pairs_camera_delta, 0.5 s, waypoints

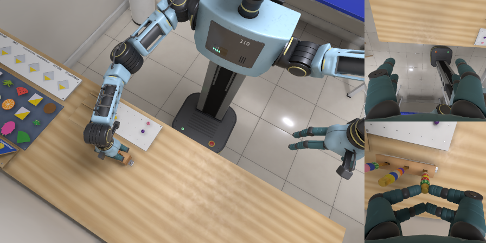R -272 122 921, -6 37 93, 94 32 -7, 8, tips 19 -12 109, 19 12 108, -19 6 107, -19 -5 107. L 353 80 596, -6 37 93, -88 -45 12, 112, tips 19 66 131, 19 -66 131, -19 -66 131, -19 66 131. Base. Camera 1078, 6 -37 -93

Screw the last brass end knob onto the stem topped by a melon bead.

R: position x=-13 y=-17 z=+7 rotation rx=-4.1 ry=+26.5 rz=+66.1 grip=-8 thumb thumb_x=+0 thumb_y=+5 thumb_z=-3 index index_x=+0 index_y=-10 index_z=-7 middle middle_x=+0 middle_y=-6 middle_z=-5 ring ring_x=+0 ring_y=+6 ring_z=-5 | L: position x=+0 y=+0 z=+0 | base forward=+0 left=+0 turn_left=+0.0
